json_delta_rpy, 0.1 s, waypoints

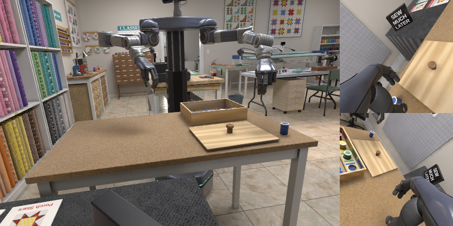R 547 -260 221, 0 1 -100, 86 50 1, 49, tips 15 15 125, 24 79 126, 6 79 126, -10 40 66, -22 39 60. L 738 215 188, 0 0 -100, -91 42 0, 51, tips 15 -14 124, 24 -79 125, 6 -80 125, -10 -40 66, -21 -39 60. Base. Camera 1547 -316 360, -95 14 -28, 16 99 -5

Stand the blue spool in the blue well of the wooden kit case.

{"right": {"position": {"x": 0.0, "y": -0.6, "z": -0.6}, "thumb": {"thumb_x": 0.2, "thumb_y": 0.6, "thumb_z": 0.0}, "index": {"index_x": 0.0, "index_y": -0.6, "index_z": 0.0}, "middle": {"middle_x": -0.1, "middle_y": -0.7, "middle_z": -0.1}, "ring": {"ring_x": 0.0, "ring_y": -0.1, "ring_z": 0.0}, "little": {"little_x": 0.3, "little_y": -0.1, "little_z": -0.7}}, "left": {"position": {"x": -0.1, "y": 0.2, "z": -1.8}, "rotation": {"roll": -0.2, "pitch": -0.1, "yaw": -0.6}, "grip": 0.52, "thumb": {"thumb_x": 0.1, "thumb_y": -0.3, "thumb_z": 0.0}, "index": {"index_x": 0.0, "index_y": -0.2, "index_z": 0.0}, "middle": {"middle_x": 0.0, "middle_y": -0.1, "middle_z": 0.0}, "ring": {"ring_x": 0.0, "ring_y": -0.1, "ring_z": 0.2}, "little": {"little_x": 0.1, "little_y": -0.4, "little_z": -0.5}}, "base": {"forward": 49.3, "left": 49.4, "turn_left": 0.2}}
